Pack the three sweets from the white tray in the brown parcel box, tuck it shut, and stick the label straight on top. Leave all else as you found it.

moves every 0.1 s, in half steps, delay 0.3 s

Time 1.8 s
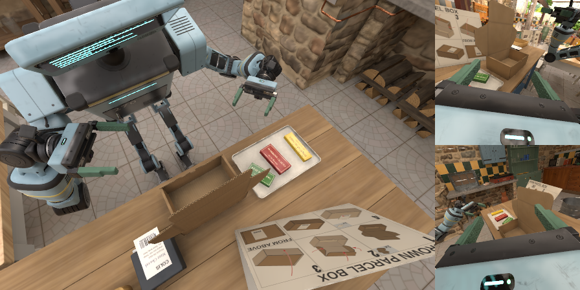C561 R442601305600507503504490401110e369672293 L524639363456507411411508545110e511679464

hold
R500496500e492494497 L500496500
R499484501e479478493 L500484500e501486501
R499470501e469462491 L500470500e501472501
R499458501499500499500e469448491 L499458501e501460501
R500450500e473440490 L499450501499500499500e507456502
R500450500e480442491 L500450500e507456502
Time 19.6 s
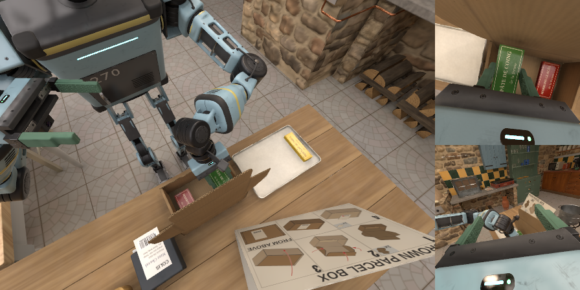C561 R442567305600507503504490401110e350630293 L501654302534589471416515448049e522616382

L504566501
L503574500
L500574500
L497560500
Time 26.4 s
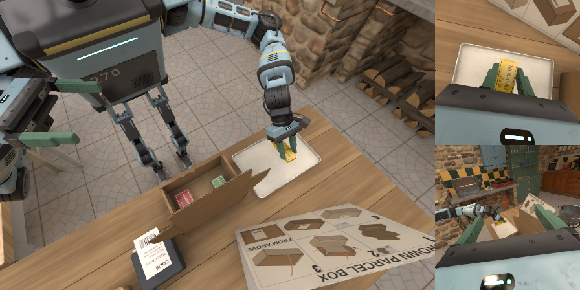C561 R442567305600507503504490401110e350630293 L561662329530579447413500451037e541612434

L406488460
L407490456
L412492449501498501500
L413494442500498500500
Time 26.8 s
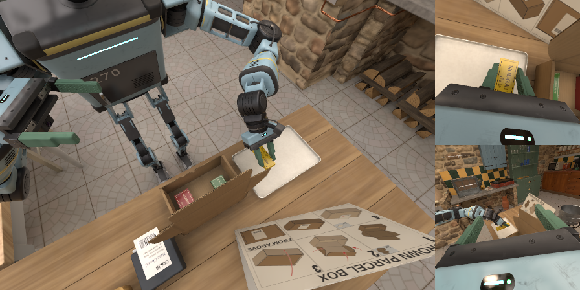C561 R442567305600507503504490401110e350630293 L537659320530579447413500451037e540615423

L416494439
L417496438e459510415
L419496439499498501500e455504416
L420496441
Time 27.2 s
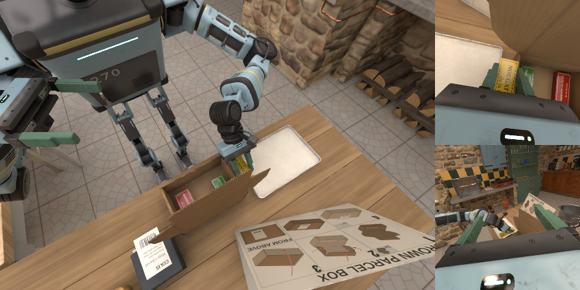C561 R442567305600507503504490401110e350630293 L520657311530580448413500450037e534621406

L426494444
L444496460499500499500
L465498475
L486500488
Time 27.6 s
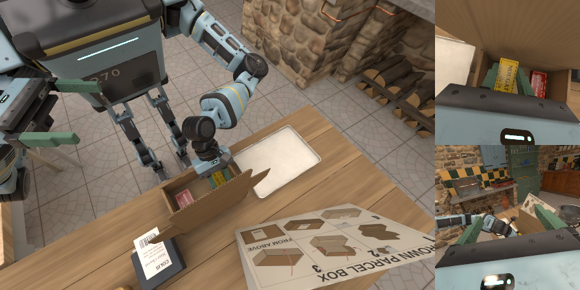C561 R442567305600507503504490401110e350630293 L500657295531579447414500449037e524622388

hold
hold
hold
L499510501500498500500
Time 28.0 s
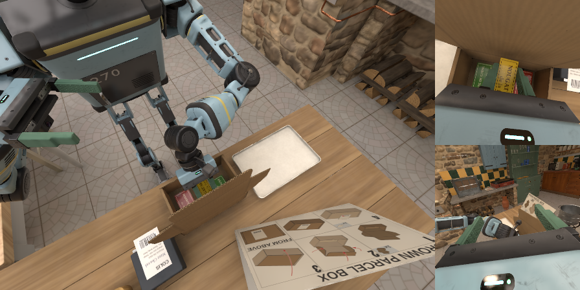C561 R442567305600507503504490401110e350630293 L492656289532579447414500449037e517623380

L499522501
L499544501
L500564500
L499574501
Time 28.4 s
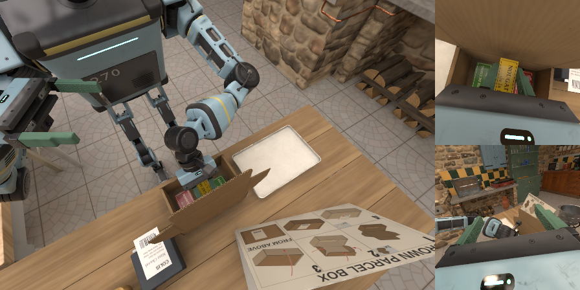C561 R442567305600507503504490401110e350630293 L491658289532579447414500448037e517623380

L499572501
L499560501500500500500
L500544500
L500526500
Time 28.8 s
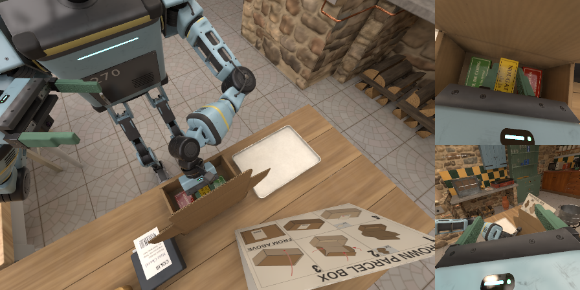C561 R442567305600507503504490401110e350630293 L491670289532579447415500448037e515629382

L499516501500500500510
hold
L500504500
hold
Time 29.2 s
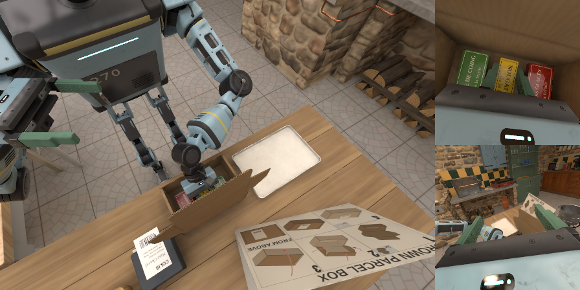C561 R442567305600507503504490401110e350630293 L491680289532579447415500448037e512633383

hold
L500500500
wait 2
R503512492500498503460 L501486499
R505528479500498506460 L503466497499500499500
R508550465500496511460 L503438494494500497500e516474493
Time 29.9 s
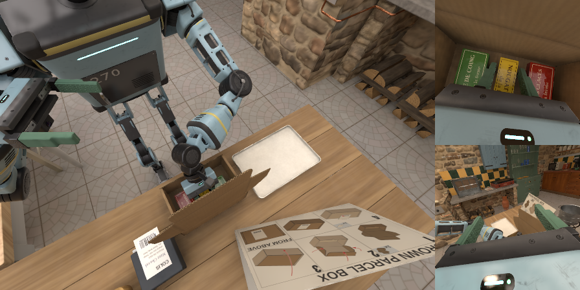C561 R442567305600507503504490401110e350630293 L491681289532579447415500448047e512633384

R511568451500494514460 L506418494493500496500e521466493
R514578442500492517463 L513410499493506496500e530462502
R514584439500492517500 L523418506494514497493
R514584442500492517500 L541434519496524499500
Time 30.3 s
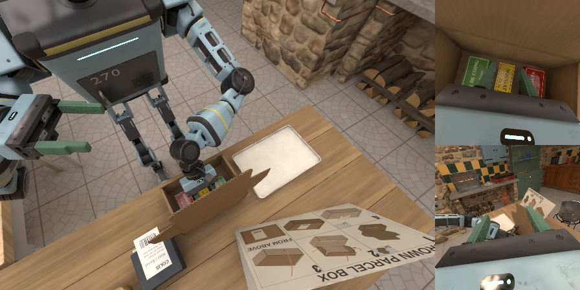C561 R443575299599514506507490401070e348632294 L492671288533577445414500448047e514630383

R512586444501492518500 L553448532499534501500
R512586444500492520500 L559454538500540503500
R511588445500492520500 L560456539500544503500
R511586445501494518500e514504500 L562458540500544503500
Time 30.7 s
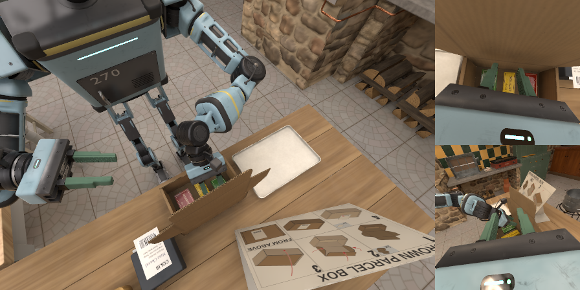C561 R446593286596526512515492401040e344635297 L498654291526574438408500461040e523623387

R511586445501494518500e520502500 L562458540500544503500
R509588444500492520500e523496495 L562460543501544504500
R509584444498492518500 L562458543501544504500
R509582446500494517500 L562460543500544503500
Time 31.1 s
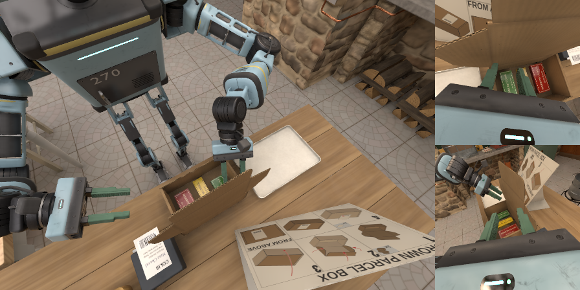C561 R448612274590539518522495402040e345636297 L511645300504574433400498492040e536614405

R508576451500494517500 L562454538497542503500
R505558462500496514500 L555458522493540501500
R505534476500498508500 L544464502490538498500
R502518487 L530474491490528498500
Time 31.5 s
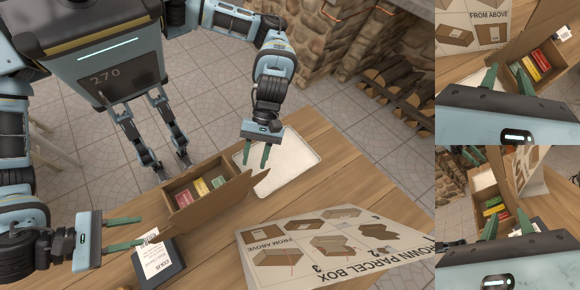C561 R450630261583550523528498404040e350635295 L525635310480574435403496524040e542605419

L517484486493516498500
L509492492496506499500
hold
hold
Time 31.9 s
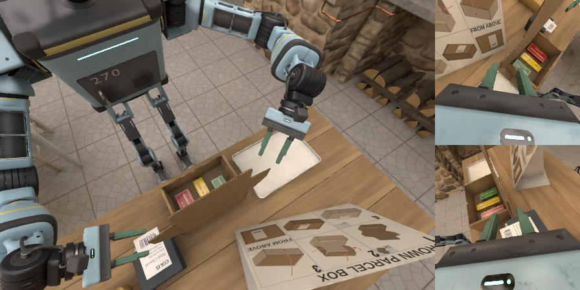C561 R451637257580554525530500405040e355633294 L534628310466569436411499546040e542604420

hold
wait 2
Re486486491
Re472470483
R500500500e469462480
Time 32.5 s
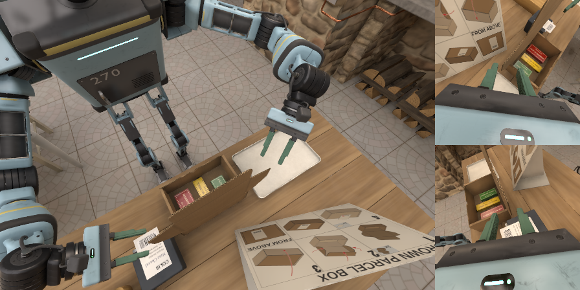C561 R451637257580554525530500404040e355633294 L535627309465568436412500548040e542604418

Re471460481
Re473458481
R497500500e478458483
R497500500500498500500e482458484
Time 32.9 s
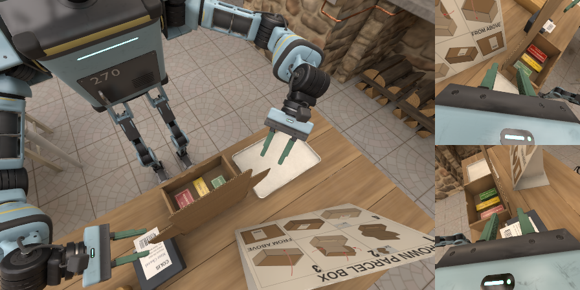C561 R451637257580555525529500404040e350628291 L535627309465568436412500548040e542604418

Re485458484
R500502500e486458486
Re489458489
Re490458490
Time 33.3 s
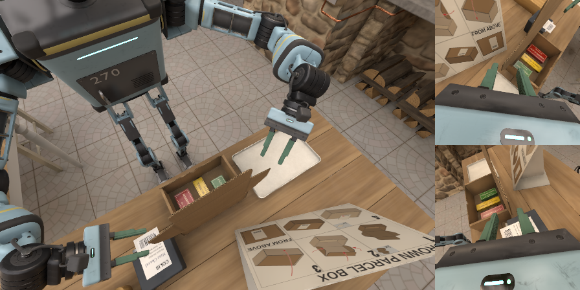C561 R451636257580554525530500405040e345618287 L535627309465568436412500548040e542604418

Re493460490
Re494460491
Re496458493
R499500501e499460493
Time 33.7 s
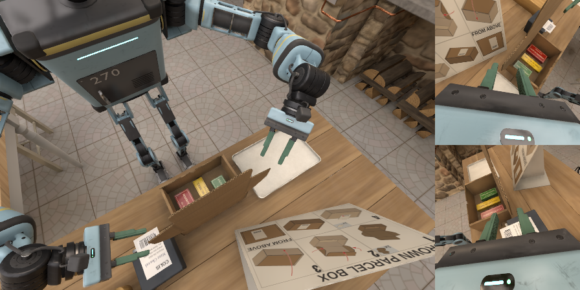C561 R451637257580554525530500405040e342609285 L535627309465568436412500548040e542604418

Re500462494
R499500499e503462494
R499500499499500501500e504462496
Re507464496
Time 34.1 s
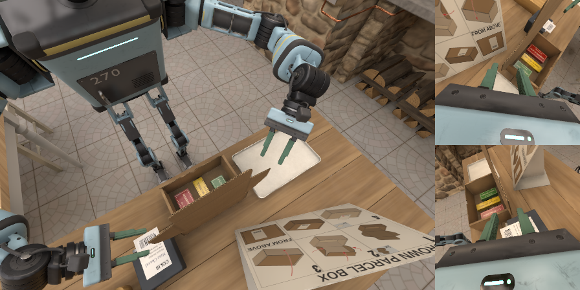C561 R451637257580554525530500405040e342600283 L535627309465568436412500548040e542604418

Re510464496
Re509466497
Re510464499
R500500500
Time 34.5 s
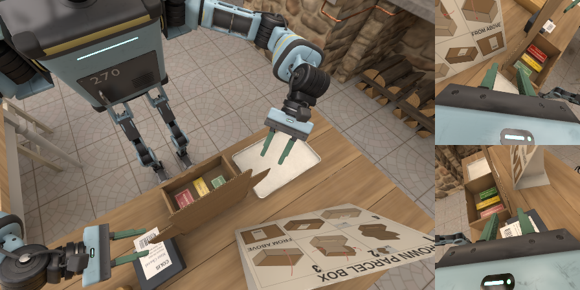C561 R451636257580554525530500405040e343592282 L535627309465568436412500548040e542604418

hold
hold
hold
R506504500e510494499 L499506493
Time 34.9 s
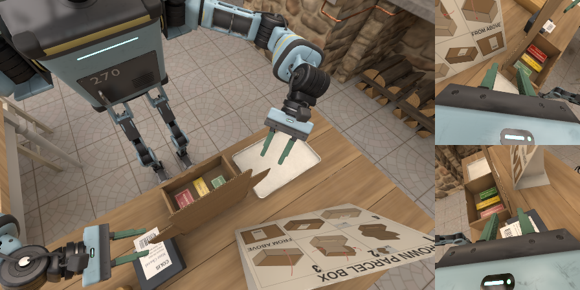C561 R451636257580554525530500405040e344585281 L535627309465568436412500548040e542604418

R514506503e517496497 L493514484
R523510503500502500500 L489524477499502501500
R527514505501502501477 L486528472497502500484
R525512506 L485524473497500500500
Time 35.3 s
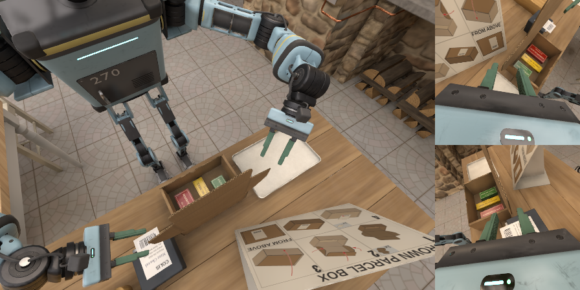C561 R452637257580554525530500405040e345585281 L535627309465568436412500548040e542604418

R524512507 L488520479
R518512505 L492516486
R514508506500502500483 L492512491500500500476
R507504507 L490508498
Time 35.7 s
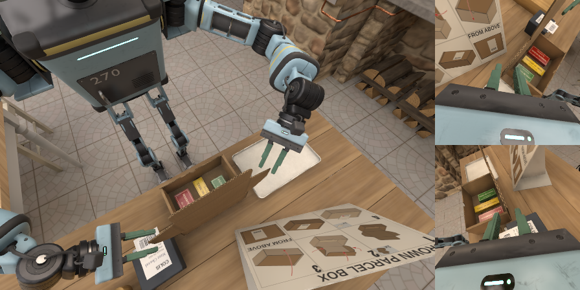C561 R457639258580555525529500404025e350586281 L532633303464568435413500549024e541607413

R501504507 L487506507
R497504506 L490506513
R496504507499500501500 L488506514
R497502508 L484506515
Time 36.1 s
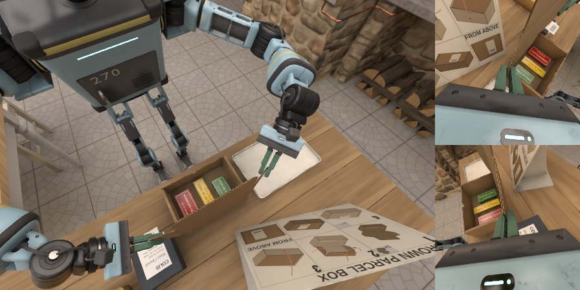C561 R460641260580555524528501404003e352587281 L529635301464567435413500549003e540608412

R497502508 L484506515
R497502508 L484506513
R498502507 L487506510
hold
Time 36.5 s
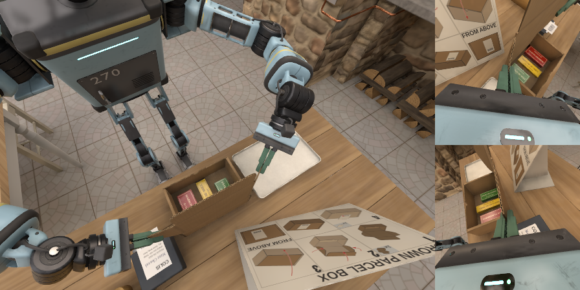C561 R459641261581554524528500404002e351587281 L528635304465566434412501548002e541609415

hold
hold
R501502507501508501500 L490506501503496500500
R501502510500516500500 L489506503503488500500
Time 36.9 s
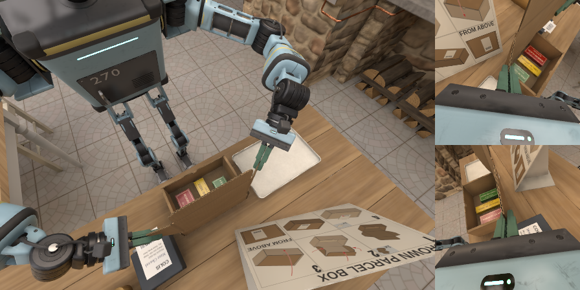C561 R459641262581554523528499404002e349587281 L526635306465566434412501547002e541609418

R501502516501526499500 L486506503503482500500
R501500518501532499500 L484504504503478500500
R503500520501534499500 L483504503503474500500e504488510
R504500518501534499500 L483504503503474500500
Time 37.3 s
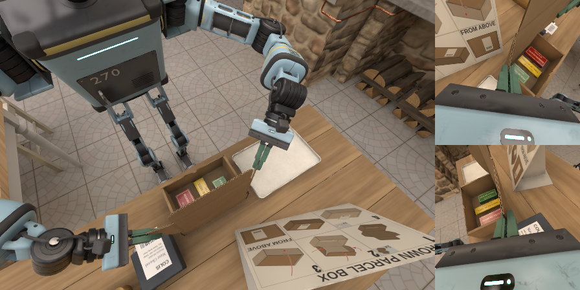C561 R458641262582554520524499403002e348585281 L526635306467566433410501544002e541608419

R505498520501534499500 L484504501503474500500
R505498520501536496500 L484504501504474501500
R507498518501536496500e545454509 L483504500504474501500e500502494
R508496517500534497500e541474508 L484504501503474500500
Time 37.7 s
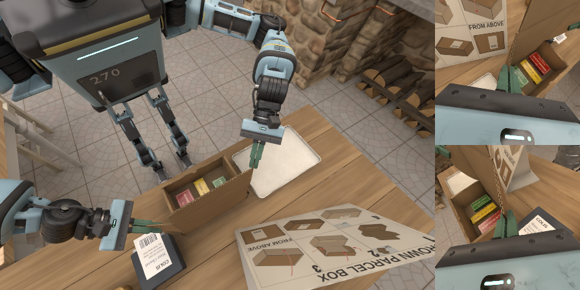C561 R458641266584554495495499400002e347574282 L523635307483566427403501524002e542607423

R510496516499534496500e533498502 L483502500503474500500
R510496516499534496500e525512498 L483502500503474500500
R513496516499534496500e524528493 L484502498501474501500
R513496516497536494500e524542490 L484502498501474501500
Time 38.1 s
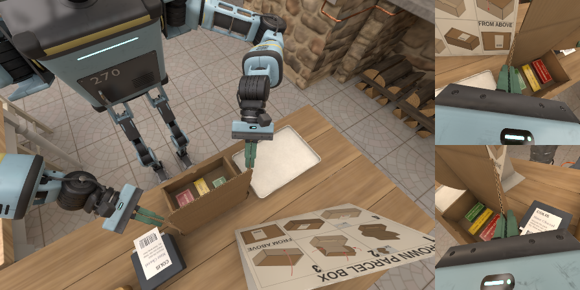C561 R459642269580553472467500406002e358562285 L520635307498566425400501503002e542607422

R514494514497536494500e528544492 L484502498501472501500
R514494514496534496500e533552493 L486502497501474501500
R515494513496534496500e538552496 L485500496501476504500
R514500514496534496500 L480504497500476508510
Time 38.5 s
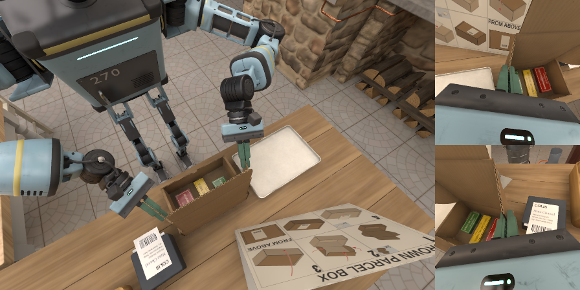C561 R460642272569552450441500419002e364567284 L517636307514566426402500482002e540610417

R515496513493534496500 L477502497496480513505
R514498514492534494500 L475504500491484517500
R511504517493532493500 L473506504486488522496
R505508520492528491500 L472510508483494525500
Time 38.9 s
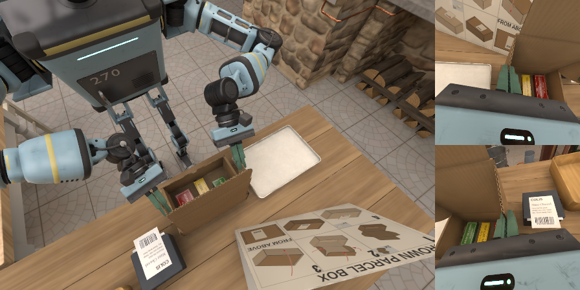C561 R462642275553552433421500438002e374576284 L515636306528566430408498462006e538613410

R501510521489518489500 L474514514478504524500
R498514524487508487500 L474520519478516524505
R495520524486500488500 L474528525481524521500
R493526521487496490500 L481528527481526515500
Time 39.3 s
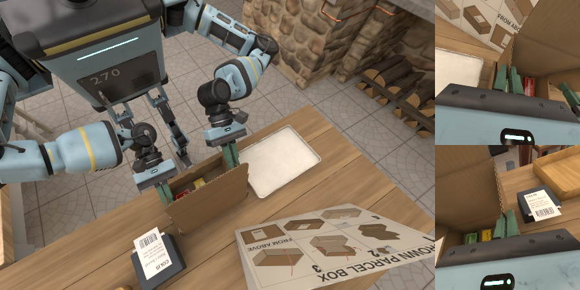C561 R464643278538546420410501457002e387583287 L510637307526563427413483454008e536618410

R491530520489492491500e513522507 L484532527486528511500
R490534518489488494500 L485534528490528507500
R487536515489484500500 L490538527496530499500
R487536513490482504500e492524497 L495538524503530492500e515466527
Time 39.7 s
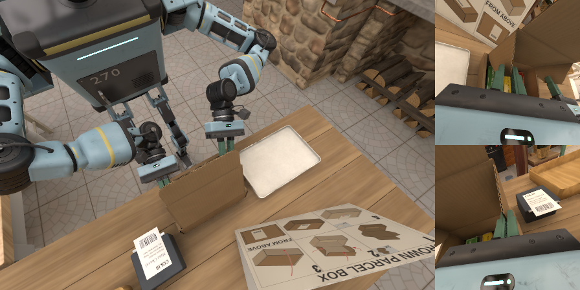C561 R463647282537530412407505463002e392589290 L505642312506552415412462471015e537622426

R489530508490482507500e485524493 L498532518506526489500
R491524506494486508500e483518494 L500524511506520492500
R496518504 L500514506
L500508500501504499500
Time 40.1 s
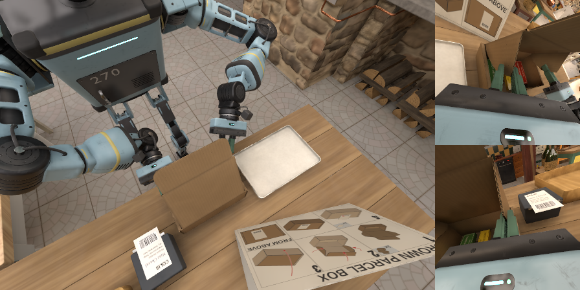C561 R460652284546516413412503453003e394594291 L503648318489549414408463491016e539618436

R500510506506498506500
hold
R501508504 L497504497503502500509
hold
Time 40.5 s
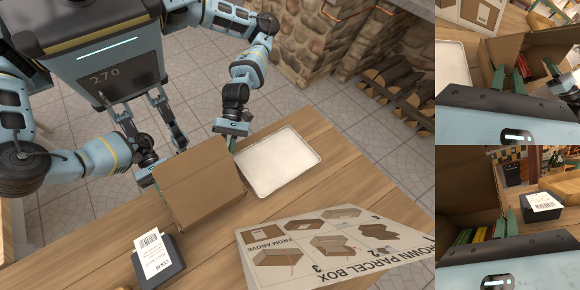C561 R459654284551512415414499449002e392597290 L503651320484551416406467498016e540615437

hold
L501500499
hold
L503496506
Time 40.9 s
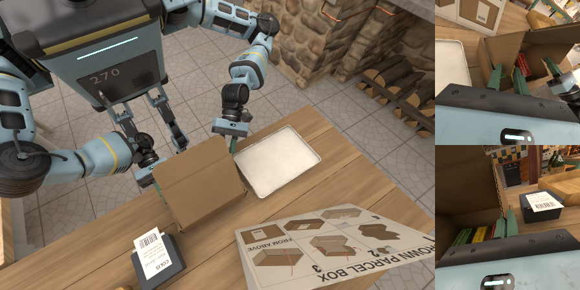C561 R459654285551512415414498448002e392597290 L503652320484552416406467498025e540615436

L503490514
L504480527
L505472540501502501515
L497456540506510500500
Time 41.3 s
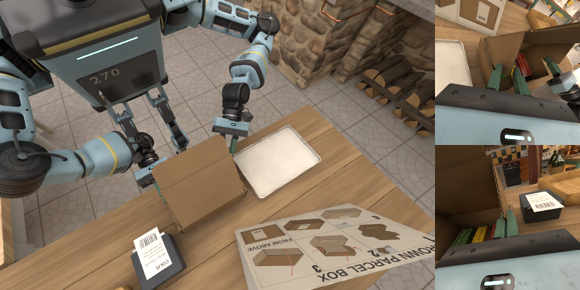C561 R459654285551512415414498448002e392597290 L503651321484552416406467498025e540614437

L487442532510518502540
L483434514513522502540
L482430495516526502534
L486426474516530502500
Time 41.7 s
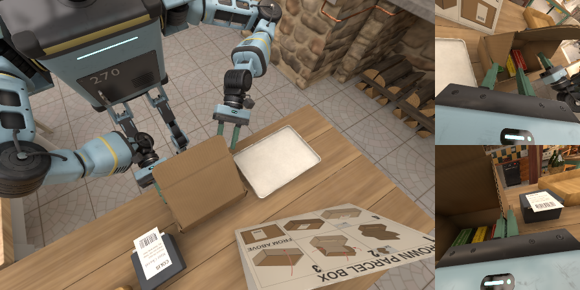C561 R459654285551512415414498448002e392597290 L503643329479554419406467502046e541607444

L492424457515530504500
L495426449515530504500
L495434446514530503500
L492456440515530504500
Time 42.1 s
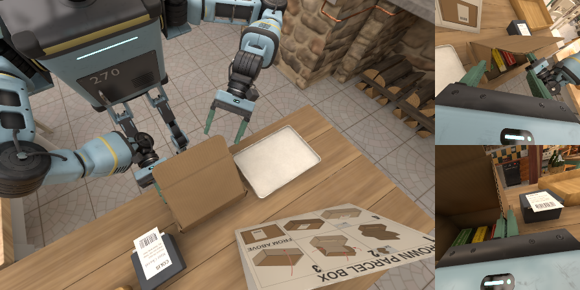C561 R459654285551512415414498448002e392597290 L500627326464562430408464516087e544599439

L490484435514530506500
L484510429513530504500
L483524428511528506500
L487526443510520504500
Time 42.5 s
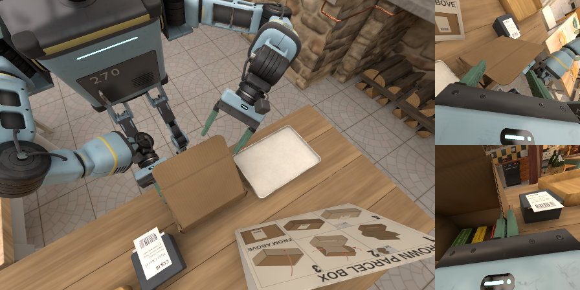C561 R459654285551512415414498448002e392597290 L498615314447567448415458533087e543596417

L493518465506512503500
L499508484501506501500
L500504494
hold
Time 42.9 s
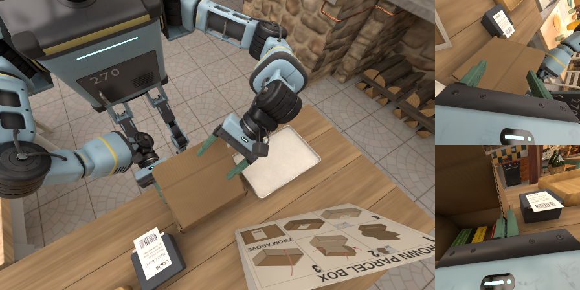C561 R459654285551512415414498448002e392597290 L495619300436568465424452544087e536598395

hold
L503500500
hold
L503500500
L504500499
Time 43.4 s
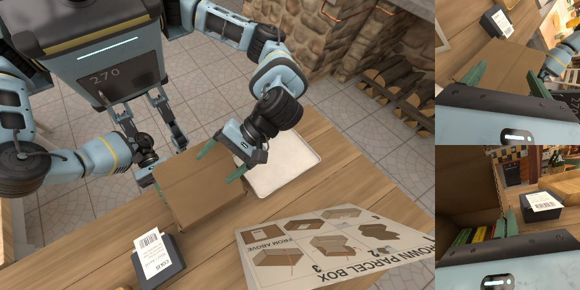C561 R459654285551512415414498448002e392597290 L495619299435568466425451546087e534598392

hold
hold
hold
L485502493
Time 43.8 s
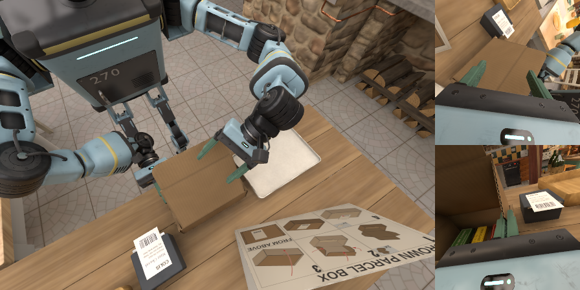C561 R459654285551512415414498448002e392597290 L495619299435568466425452545087e534598392

L466506483
L445508472e485494470
L434510469
L440512478
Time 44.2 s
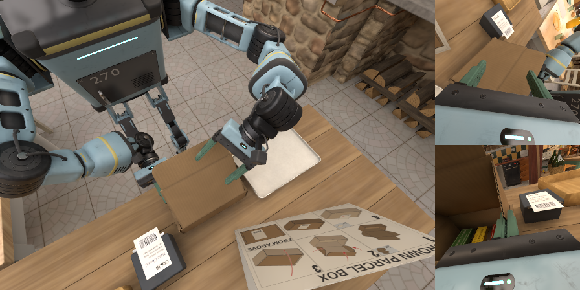C561 R459654285551512415414498448002e392597290 L493620298435568466425452546087e534598391

L455516491
L473518507499498499500
L484518518497498497500
L490518521493500496500
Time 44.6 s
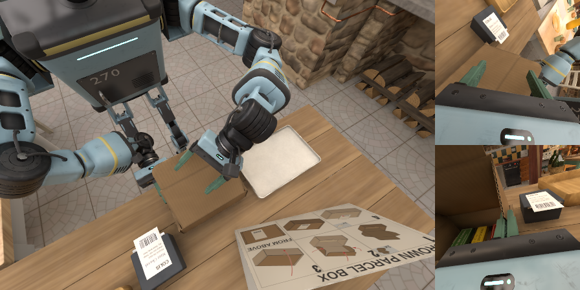C561 R459654285551512415414498448002e392597290 L480622292435568466425451545087e530598385

L490520518489500494500
L491522517487500493500
L494524514486502491500
L494526511485502490500
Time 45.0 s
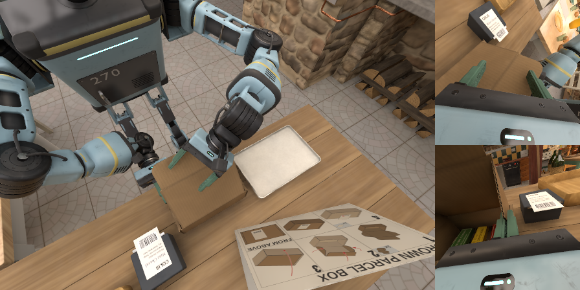C561 R459655285551512415414498448002e392597290 L477625295437568463424454546087e531600388

L496530507485502490500
L497532506487502490500
L501530501487502490500
L503530497486500488500
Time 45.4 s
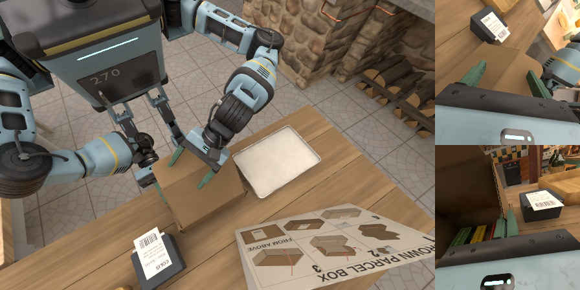C561 R459655285551513415414498448002e392598290 L475630298442567455421466551087e534602393

L506530494486500488492
L507526493486506483500
L509524492488510476484
L510522493492514472500
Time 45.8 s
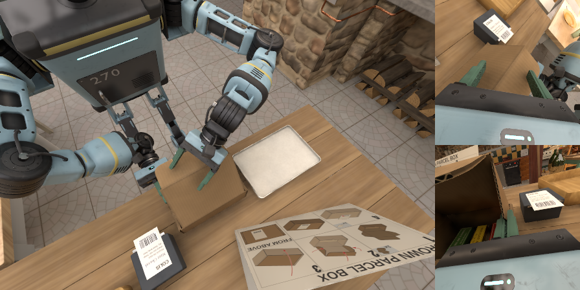C561 R459655285551513415414498448002e392598290 L475635298446566448419476554088e535605396

L513518493495516469488
L513516493493518467500
L513516493492518469486
L514514492493520470500
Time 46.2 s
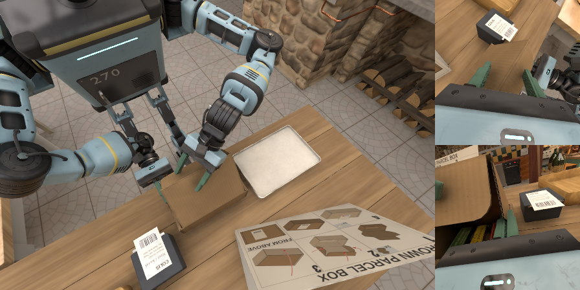C561 R459655285551514415414498448002e392597290 L475638297451569447421491561068e535605395

L511512492493522473490
L510510490493518479494
L507510493495514486500
hold
